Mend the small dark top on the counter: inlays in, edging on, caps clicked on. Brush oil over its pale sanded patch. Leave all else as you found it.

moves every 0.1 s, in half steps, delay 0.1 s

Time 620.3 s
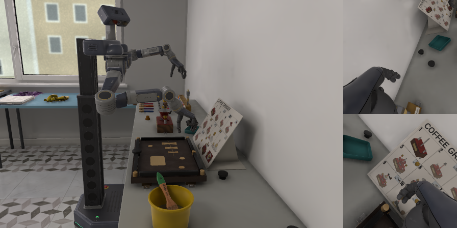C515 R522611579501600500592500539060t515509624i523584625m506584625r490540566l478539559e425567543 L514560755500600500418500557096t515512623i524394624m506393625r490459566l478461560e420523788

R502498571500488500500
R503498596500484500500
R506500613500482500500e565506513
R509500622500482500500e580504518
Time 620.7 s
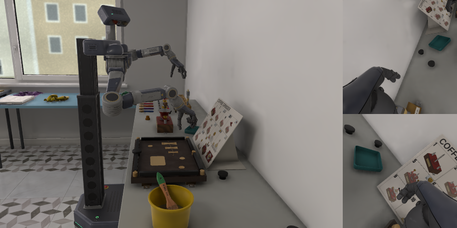C515 R524611600500600500587500549060t515509624i523584625m506584625r490540566l478539559e436568545 L514560755500600500418500557096t515512623i524394624m506393625r490459566l478461560e420523788

R516500623500482500500e591504528
R527500621502482499500e599504539
R540502616502482499500e604500550
R552504611500482500500e605494561
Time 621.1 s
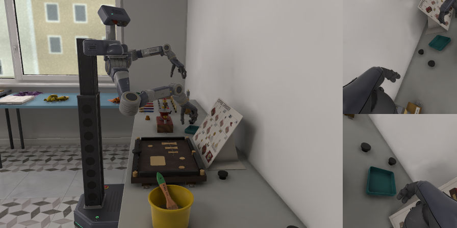C515 R529612623500600500581500559060t515509624i523584625m506584625r490540566l478539559e452569550 L514561755500600500418500557096t515512623i524394624m506393625r490459566l478461560e420523788

R563504607500484500500e602488570
R572506602502486499500e595484579
R576506597502486499500e587480585
R578506593502486499500e578480593
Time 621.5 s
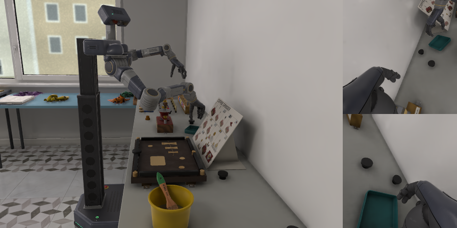C515 R544613646499600499573501568060t515509624i523584625m506584625r490540566l478539559e475566565 L514561755500600500418500557096t515512623i524394624m506393625r490459566l478461560e420523788

R580508592502486499500e571478605
R581512590501488497500e560478613
R574520582501490497500e544482618
R560528567501490497500
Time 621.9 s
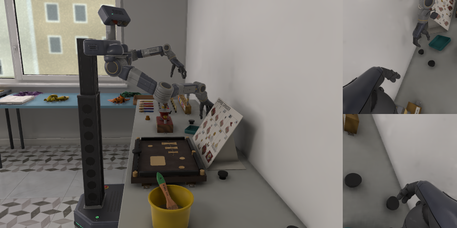C515 R563617669499600499565501576060t515509624i523584625m506584625r490540566l478539559e492560594 L514560755500600500418500557096t515512623i524394624m506393625r490459566l478461560e420523788

R537534539
R515534510501498497500
R504522495
hold
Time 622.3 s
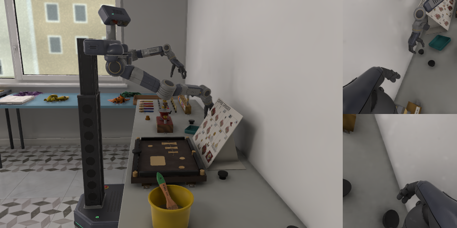C515 R568623675500600499562501578060t515509624i523584625m506584625r490540566l478539559e494561605 L514561755500600500418500557096t515512623i524394624m506393625r490459566l478461560e419523788

hold
hold
hold
hold
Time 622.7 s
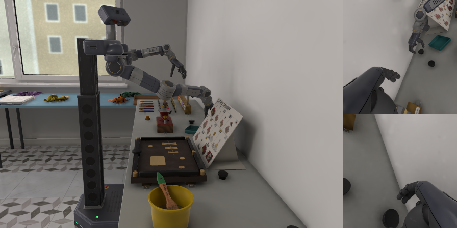C515 R569623675500600499563500578060t515509624i523584625m506584625r490540566l478539559e494561605 L514561755500600500418500557096t515512623i524394624m506393625r490459566l478461560e420523788

R498508489
R498518485503500501500
R500524488
R500524493t500505500i500496500m500496500
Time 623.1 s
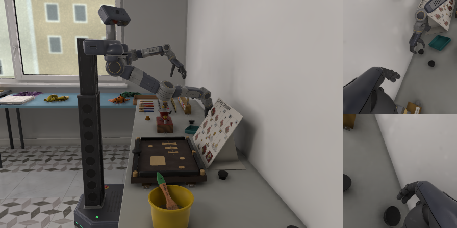C515 R569627673500600501563500578060t515509624i523584625m506584625r490540566l478539559e493563605 L514560755500600500418500557096t515512623i524394624m506393625r490459566l478461560e420523788

R498522497t500506500i500495500m500495500
R496520498i500495500m500495500
R496512498t500504500i500495500m500495500
R496502498t500504500i500495500m500495500
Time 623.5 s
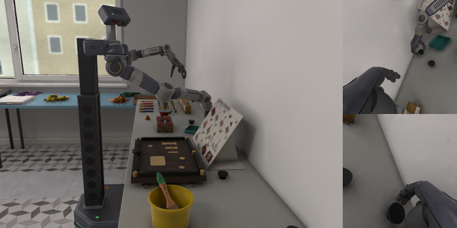C515 R569631673500600500562500578048t515515624i523578625m506578625r490540566l478539559e492565607 L514561755500600499418500557096t515512623i524394624m506393625r490459566l478461560e420523788

Rt500504500i500495500m500495500
Rt500504500i500495500m500495500
Rt500504500i500496500m500495500
Rt500501500i501500500m500499500
Rt501511498i500496499m500496498r500500499l501500499
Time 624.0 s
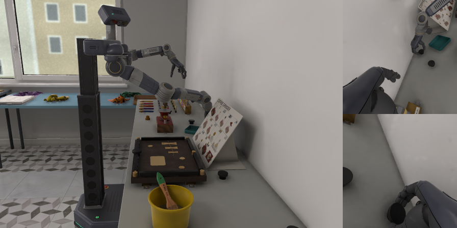C515 R569631673500600501562500578040t515518625i524573625m506573626r490540566l478539559e492565607 L514561755500600500418500557096t515512623i524394624m506393625r490459566l478461560e420523788

Rt502522495i499491498m500491497r500500497l501500497
Rt502529492i498487497m500487495
Rt502527492i498487497r500500497l500500497
Rt502528492i498485497m500485495r500500497
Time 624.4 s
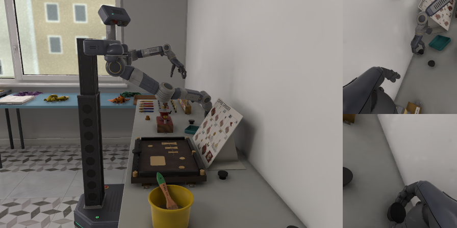C515 R569631673500600501562500578036t515521624i524573625m506572625r490540563l479539556e492565607 L514561755500600500418500557096t515512623i524394624m506393625r490459566l478461560e420523788

Rl500500498
Rr500500497l501501498
R496496498
Rr500501497l500501498
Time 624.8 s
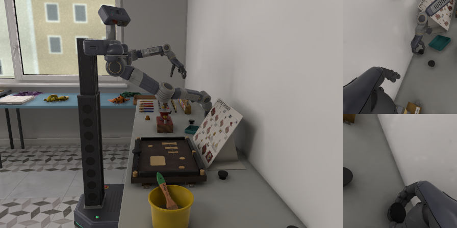C515 R569631673500600501562500578036t515521624i524572625m506572625r491540559l479540554e492565607 L514561755500600500418500557096t515512623i524394624m506393625r490459566l478461560e420523788

hold
hold
R499494498r499501498l500501499
R498480497
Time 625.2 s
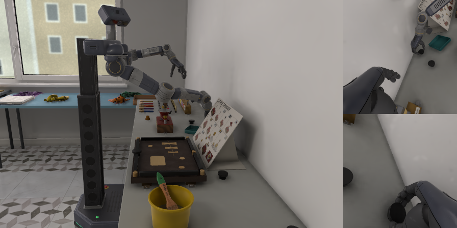C515 R569631673500600501562500578036t515521624i524572625m506572625r491541557l479541552e492565607 L514561755500600500418500557096t515512623i524394624m506393625r490459566l478461560e420523788

R494460494
R482438481e505482449
R463426461e499482419
R443438434e479496397
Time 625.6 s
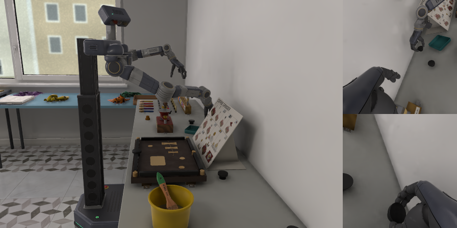C515 R565619669500600500563500578036t515521624i524572625m506572625r490542556l478542551e492562595 L514561755500600499418501557096t515512623i524394624m506393625r490459566l478461560e420524788

R424458415500500500500e459510387
R416476405e442518390
R415486404e432522401
R415490404e423522408
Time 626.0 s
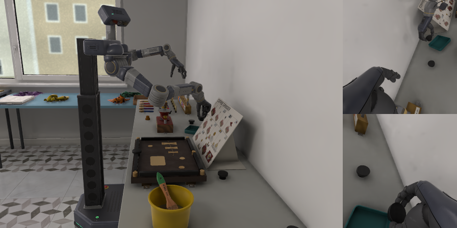C515 R550613652501600501563499578036t515521624i524572625m506572625r490542556l478542551e484564576 L514560755500600499418500557096t515512623i524394624m506393625r490459566l478461560e420523788

R416492401e415518415
R425494396498500501500e410514425
R435494390e407510436
R450496383e409504444
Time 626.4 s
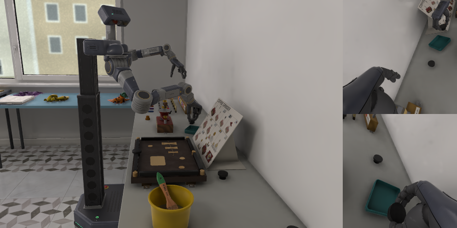C515 R532611627501600500563499578036t515521624i524572625m506572625r490542556l478542551e460569554 L514560755500600499418500557096t515512623i524394624m506393625r490459566l478461560e420523788

R463496378e415500455
R477498374e427496466
R487500375e439494475
R494504383e455494482
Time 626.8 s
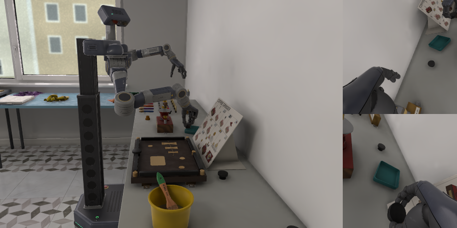C515 R526611604500600500563499578036t515521624i524572625m506572625r490542556l478542551e446569547 L514560755500600500418500557096t515512623i524394624m506393625r490459566l478461560e420524788

R496506398e468494489
R496510430
R498514462
R498512485
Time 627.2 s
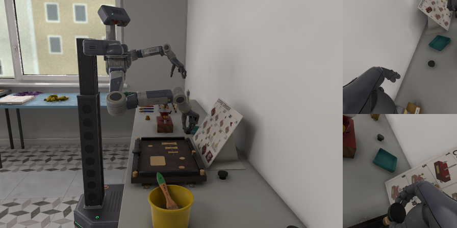C515 R525613585500600501563500578036t515521624i524572625m506572625r490542556l478542551e437568545 L514560755500600500418500557096t515512623i524394624m506393625r490459566l478461560e420523788

R499504494497500499500
hold
R498498501
hold
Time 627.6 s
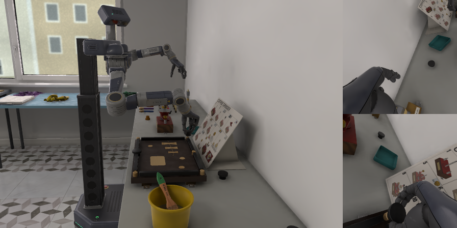C515 R525614584500600500563500578036t515521624i524572625m506572625r490542556l478542551e437568545 L514560755500600500418500557096t515512623i524394624m506393625r490459566l478461560e420523788

hold
R496500500
R491504501502500499500
R493506500
R496506500
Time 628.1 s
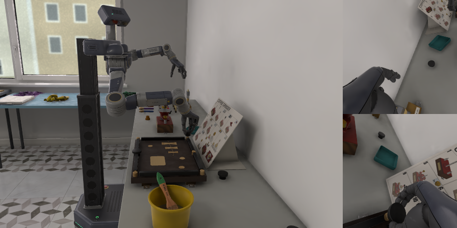C515 R525614584500600500563500578036t515521624i524572625m506572625r490542556l478542551e436569545 L514560755500600500418500557096t515512623i524394624m506393625r490459566l478461560e420523788

R498508501
R498510501
R498510501t504528491m499486496r500501500
R498508501
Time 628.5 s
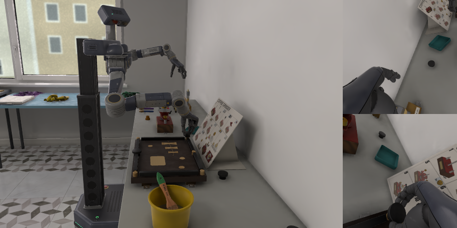C515 R524617584500600500563500578036t515521624i524572625m506572625r490542556l478542551e436570546 L514560755500600500418500557096t515512623i524394624m506393625r490459566l478461560e420523788

hold
hold
hold
Rt502528492i499484496
hold
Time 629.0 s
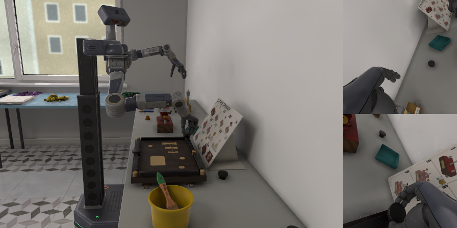C515 R525617584500600500563500578036t517521624i523572625m505572625r490543556l478542551e436571546 L514560755500600500418500557096t515512623i524394624m506393625r490459566l478461560e420523788

R498500501
hold
hold
hold
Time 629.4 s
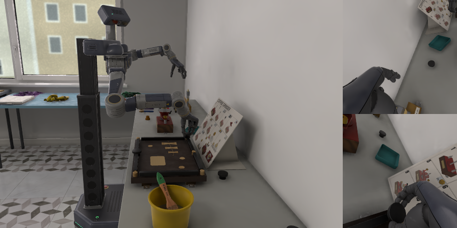C515 R525618584500600500563500578036t516521624i524572625m505572625r490543556l478542551e436571546 L514560755500600500418500557096t515512623i524394624m506393625r490459566l478461560e420523788

R498506501t502533489i498483495m500485495
R498512501t502537487i497480494m500482494
R498516501t503538486
R498516501
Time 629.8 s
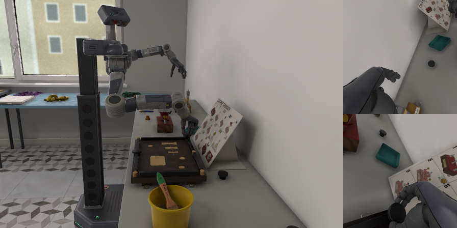C515 R525620584500600500563500578036t515521624i524571625m506572625r490543556l478542551e435572547 L514560755500600500418500557096t515512623i524394624m506393625r490459566l478461560e420523788

R498514501m500482493
R497514499
R497514499
hold
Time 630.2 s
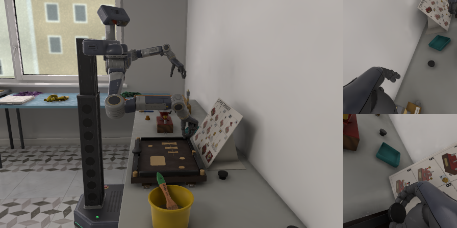C515 R525621584501600500563499578036t515521624i523571625m506571625r490543556l478542551e435573547 L514560755500600500418501557096t515512623i524394624m506393625r490459566l478461560e420523788

hold
hold
R497506502t502523494i499489497m500490497
R498500504500500500500t500502500i500499500m500499500e500496496
R499500503t500499500i500501500m500501500
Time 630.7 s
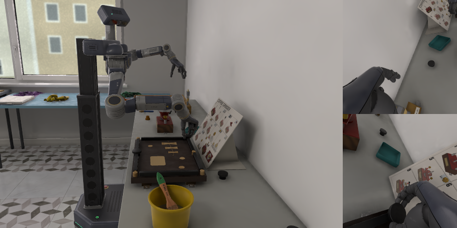C515 R525621584501600500563499578037t515520624i524571625m506571625r490543556l478542551e435572547 L514561755500600500418500557096t515512623i524394624m506393625r490459566l478461560e420524788

Rt500499500i500503500m500503500
Rt500498500i500504500m500504500
Rt500495500i500507500m500507500r500499502l500499501
Rt501494500i500506500m500506500
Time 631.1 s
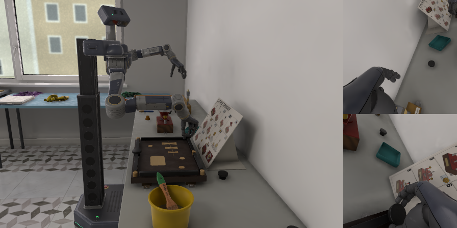C515 R525621585501600500563499578044t514516624i524575625m506575625r490543556l478542551e435572546 L514560755500600500418500557096t515512623i524394624m506393625r490459566l478461560e420524788

Rt501497500r500498506l501498505
Rr500499504l500499504
Rt500501500i500501500
Rr500500502l500500502
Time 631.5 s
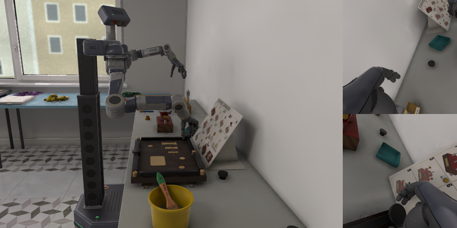C515 R525621585501600500563499578053t515512624i524580625m506580625r490540563l478540557e435572547 L514560755500600500418500557096t515512623i524394624m506393625r490459566l478461560e420524788

hold
Rr500500502
Rr500500502l500500502
Rr500500502
Rr500500502
Rl501500501
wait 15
R498480501t500496500i500504500m501505500
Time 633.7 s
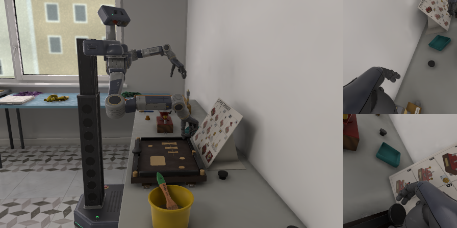C515 R525621585501600500563499578053t515513624i524580625m506580625r490540566l479540560e435572547 L514560755500600500418500557096t515512623i524394624m506393625r490459566l478461560e420524788

R498458508500498500500
R502448538500486500500t500497500
R507448575500472500500m500501500e556472497
R512464607500460500500e580476509
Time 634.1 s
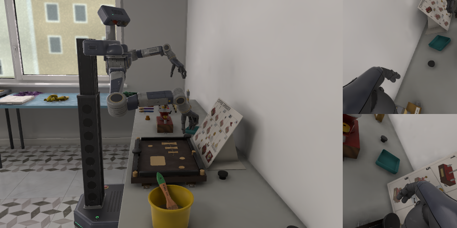C515 R526611593501600500554499584060t515509624i524584625m507585625r490540566l479540560e442568545 L514560755500600500418500557096t515512623i524394624m506393625r490459566l478461560e420524788

R515484624500454500500e594484526
R515496628500452500500e600488541
R513498629500452500500e601490554
R513502629500456500500e599492565
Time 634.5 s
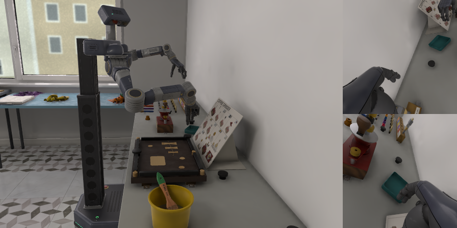C515 R529609617500600500525500597061t515509624i524584625m507585625r490540566l479540560e457565550 L514560755500600500418500557096t515512623i524394624m506393625r490459566l478461560e420523788

R513506629502462499500e592492574
R513512629502470499500e583492581
R515518628500478500500e574494591
R514522626500484500500e564498597
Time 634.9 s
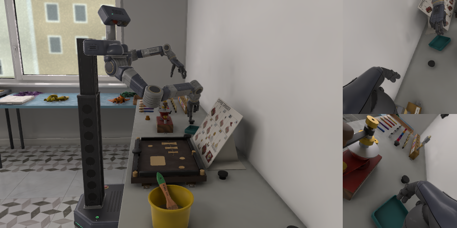C515 R533611646500600500499500600061t515509624i524584625m507585625r490540566l479540560e478563566 L514560755500600500418500557096t515512623i524394624m506393625r490459566l478461560e420523788

R512526627502490499500e553500601
R514528626501494497500e544498606
R514530622501494497500e535496614
R511528614502496499500e524496616
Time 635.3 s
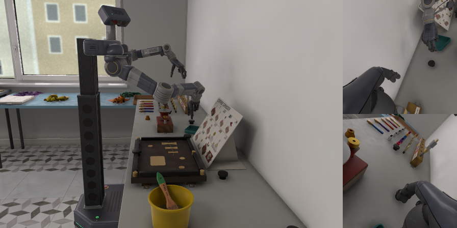C515 R537617674500600500491500600061t515509624i524584625m507585625r490540566l479540560e490562588 L514561755500600500418500557096t515512623i524394624m506393625r490459566l478461560e420523788

R510526601502496499500e514494610
R507520575
R504512546
R502504520
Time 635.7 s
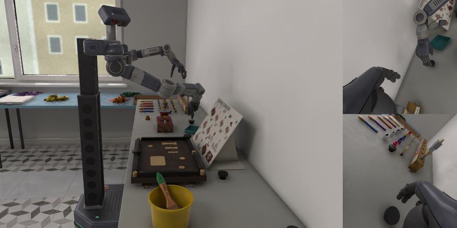C515 R539622694500600500488500599061t515509624i524584625m507585625r490540566l479540560e494561611 L514561756500600499418500557096t515512623i524394624m506393625r490459566l478461560e420523788

hold
hold
hold
hold
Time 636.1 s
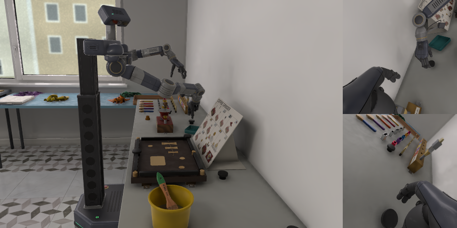C515 R540623695500600501488500599061t515509624i524584625m507585625r490540566l479540560e494561614 L514560755500600500418500557096t515512623i524394624m506393625r490459566l478461560e420523788

hold
hold
R500498496
hold
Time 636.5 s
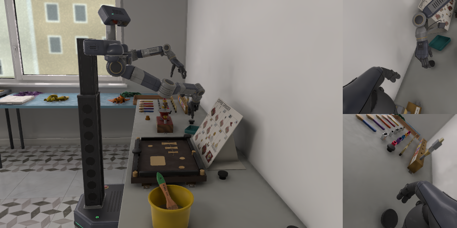C515 R540623696500600500488500599061t515509624i524584625m507585625r490540566l479540560e494561614 L514561755500600499418500557096t515512623i524394624m506393625r490459566l478461560e420523788

hold
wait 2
R499508494500498500500
R500520493498498501500
R499526494
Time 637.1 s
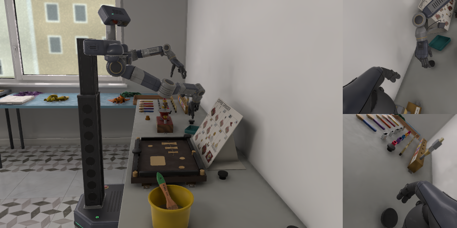C515 R540623695500600500488500599061t515509624i524584625m507585625r490540566l479540560e494561615 L514561755500600500418500557096t515512623i524394624m506393625r490459566l478461560e420523788

R500526496t500504500i500495500m500496500
R498524497t500505500i500494500m500495500
R496520498t500505500i500495500m500495500
R498512497t500504500i500495500m500495500
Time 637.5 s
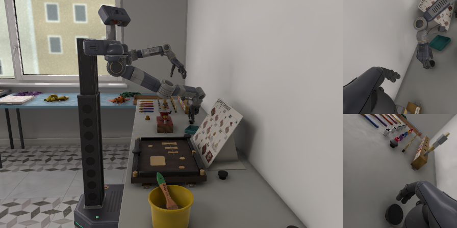C515 R541629694500600500488500599054t515512624i524580625m507581625r490540566l479540560e492563617 L514561755500600500418500557096t515512623i524394624m506393625r490459566l478461560e420523788

Rt500504500i500495500m500495500
Rt500504500m500495500
Rt500504500i500496500m500495500
Rt500504500i500496500m500495500
